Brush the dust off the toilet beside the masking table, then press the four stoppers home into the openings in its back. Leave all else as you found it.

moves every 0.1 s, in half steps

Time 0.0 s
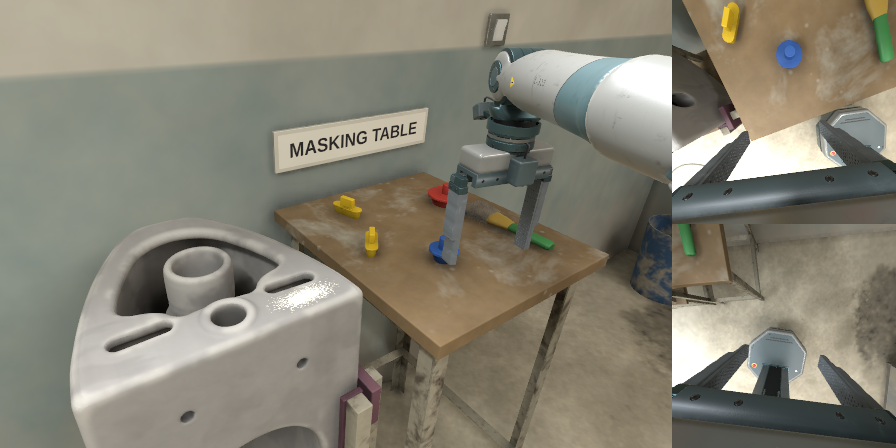C528 R704569433500600500593500537128e773507483 L561589402500600500593500537128e573519317

R502498498 L502498498
R502494498 L502494498
R502484498e498488502 L502482498e500482504
R502468498e500470502 L502466498e500466504
R504448498e500454500 L504446498e500448504
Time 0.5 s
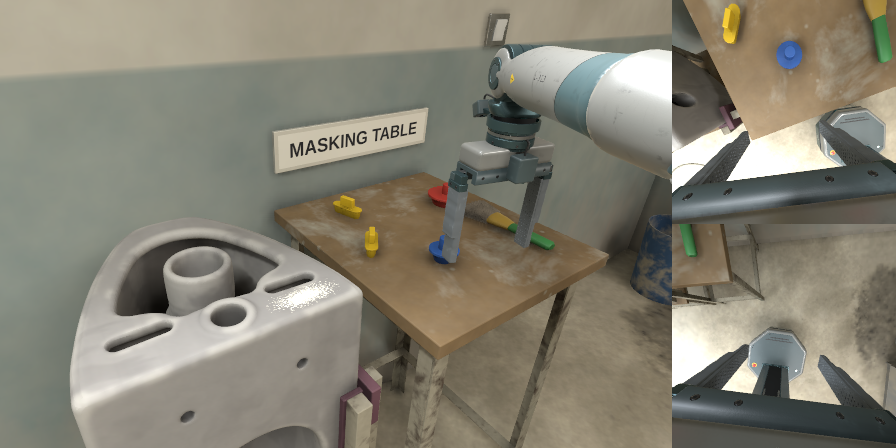C528 R704567433500600500593500537128e773506483 L561587402500600500593500537128e573517317

R504434498e500442498 L504432498e502438504
R504432498e500442500 L504432498e502438504
R502434500e500442500 L502432498e502436504
R502442500e498446502 L502440498e500440504
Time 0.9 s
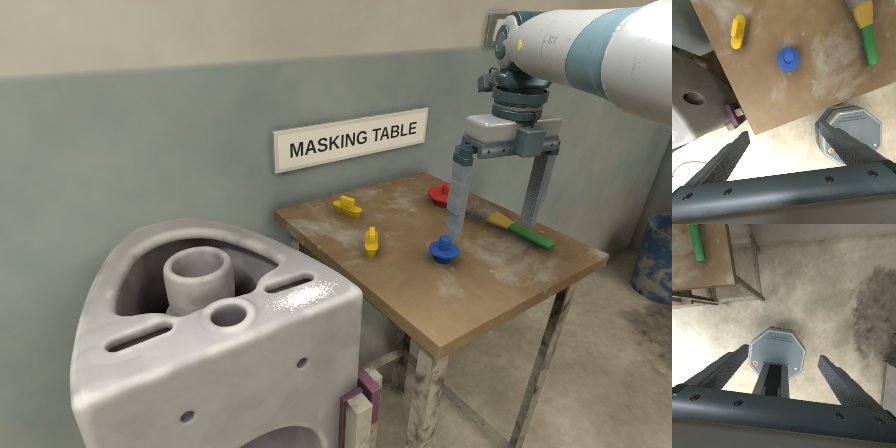C528 R704557433500600500593500537128e773496483 L561578402500600500593500537128e573508317

R502442500e498444502 L502438498e500440504
R504440498e498444502 L502438498e500440504
R504440498e498444502 L504438498e500440504
R504440498e498444502 L504440498e500438504
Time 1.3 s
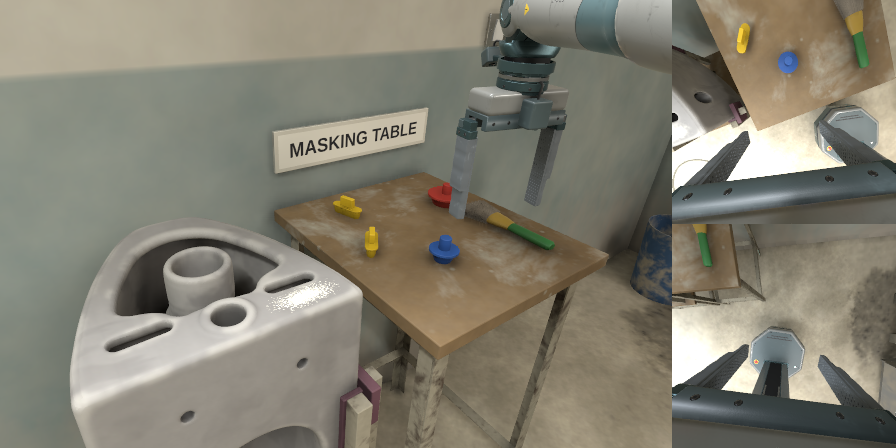C528 R704548433500600500593500537128e773487483 L561568402500600500593500537128e573499317

R502442498e498444502 L504440498e500438504
R502448498e498446502 L502446498e498442504
R502460498e498458504 L502460498e498454504
hold
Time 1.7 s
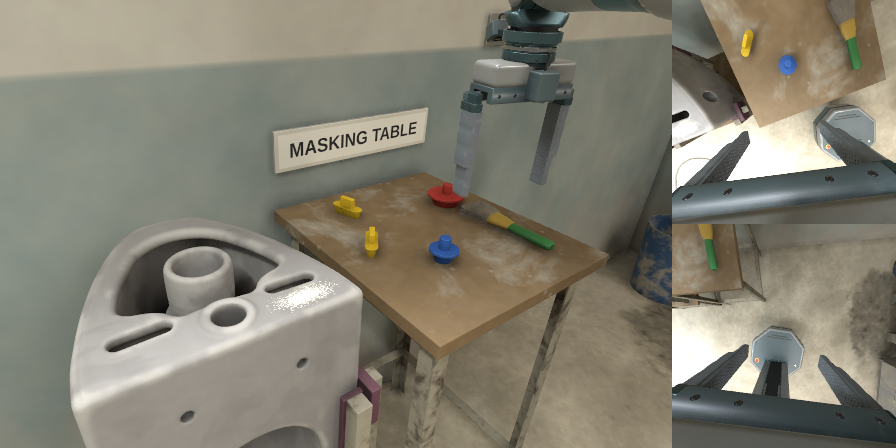C528 R704540433500600500593500537128e773479483 L561560402500600500593500537128e573491317

hold
hold
hold
hold
R504498498 B501502498
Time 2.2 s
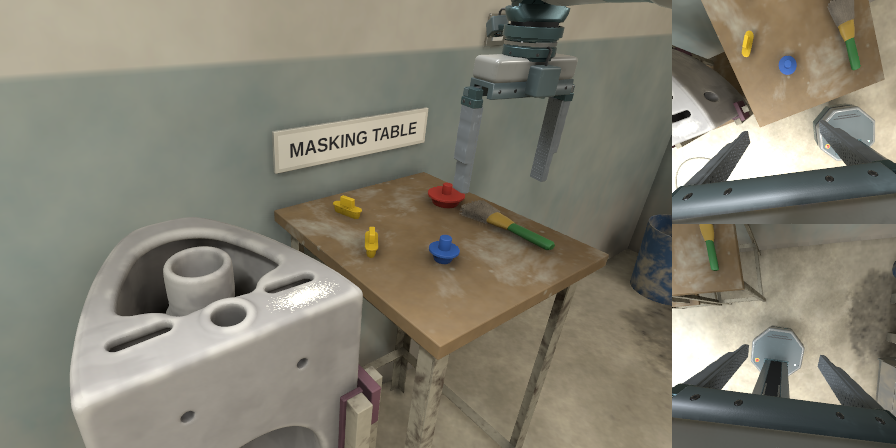C528 R704539433500600500593500537128e773477483 L561559402500600500593500537128e573489317

B503510489
B506523474
B510537459
B514548449
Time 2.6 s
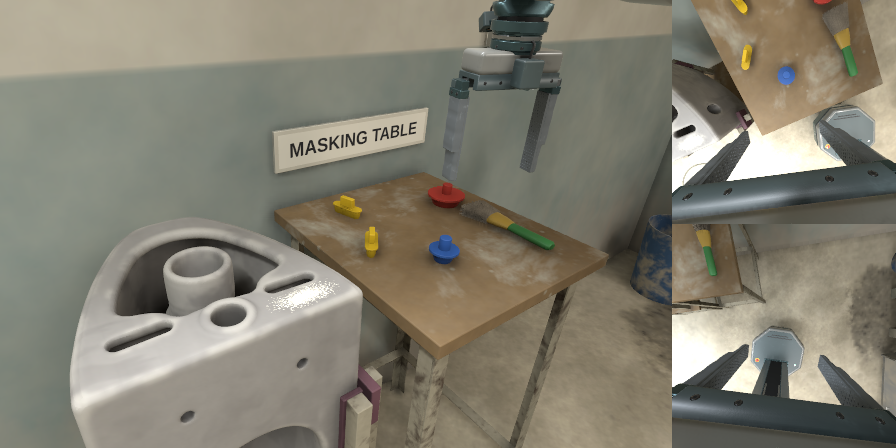C528 R703539434500600500595500531128e773478479 L558559412500600500595500531128e563489327

B516554442
B517556439
B517554440
B515548447
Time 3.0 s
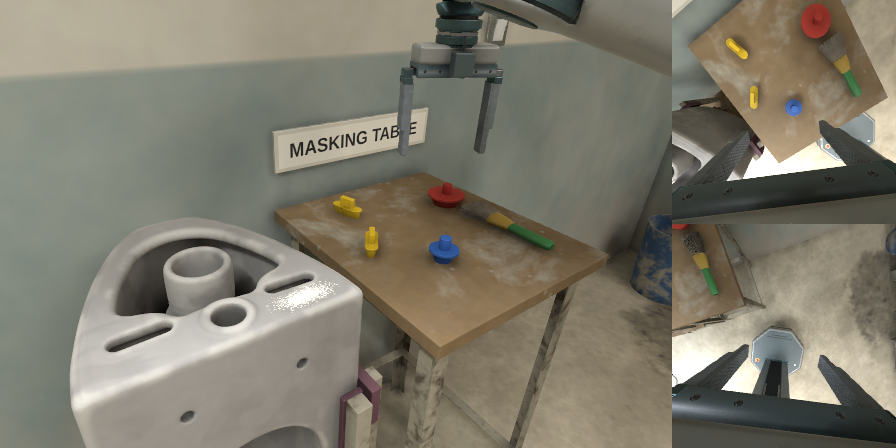C528 R692539437500600500599500514128e771478469 L545560440500600500599500514128e538489356

B511538457
B507526470
B504512485
hold
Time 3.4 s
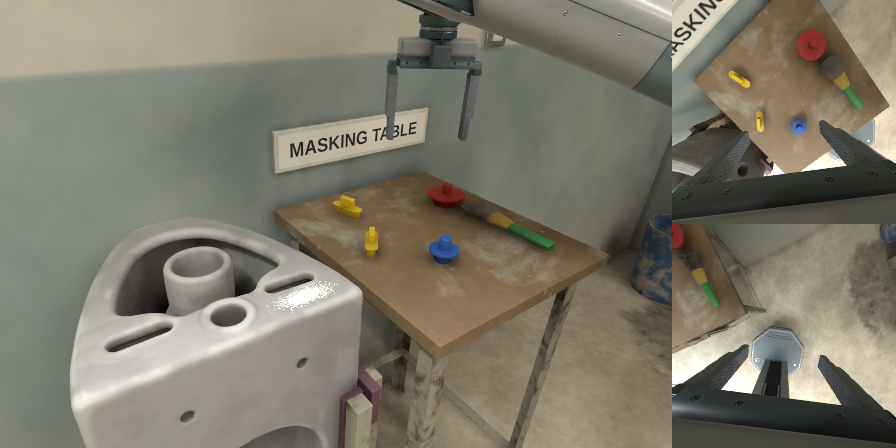C528 R688539440500600500600500505128e771477464 L543560457500600500600500505128e527489373

hold
hold
hold
hold
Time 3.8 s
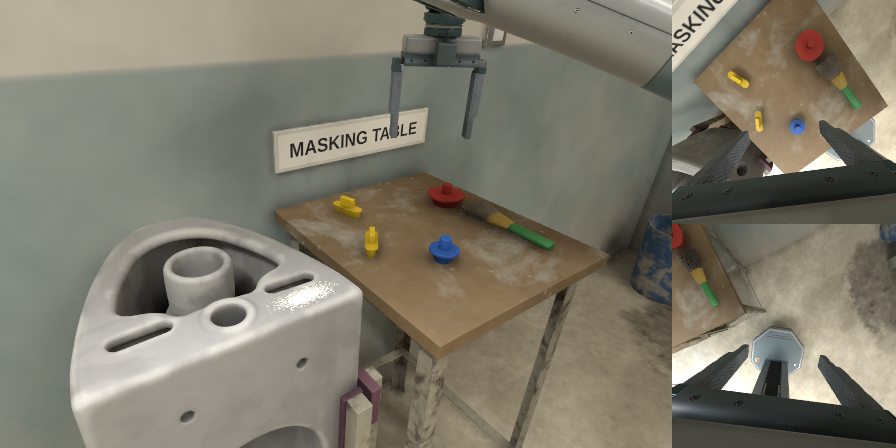C528 R690539439500600500600500505128e770477464 L544559456500600500600500505128e527489373

L520512501502494500494
L548522504504488500483
L580538508508482501500
L597552511510476503489
